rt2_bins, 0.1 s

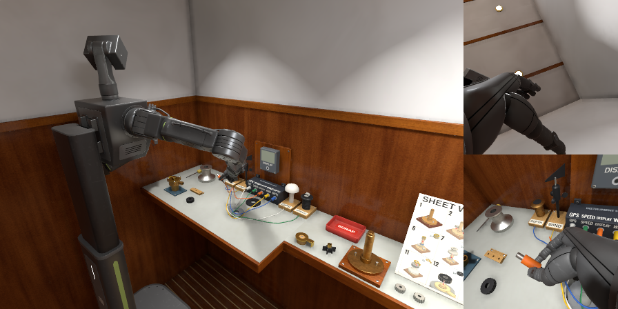R 436 -226 168, -24 72 -65, 95 5 -30, 3, tips 15 28 105, 13 49 105, 5 38 53, -8 36 47, -18 35 43. L 353 200 488, 52 50 70, 6 79 -61, 81, tips 13 10 103, 18 -89 104, 3 -90 105, -11 -90 102, -24 -88 86. Base. Camera -415 -1002 731, 72 60 -35, 63 -78 -3

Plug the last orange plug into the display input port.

0 131 126 130 128 132 114 255 128 128 128 128 128 128 128 128 128 128 128 128 128 128 128 128 128 128 128 128 128 0 128 128 128 128 128 128 128 128 128 128 128 128 128 128 128 128 128 128
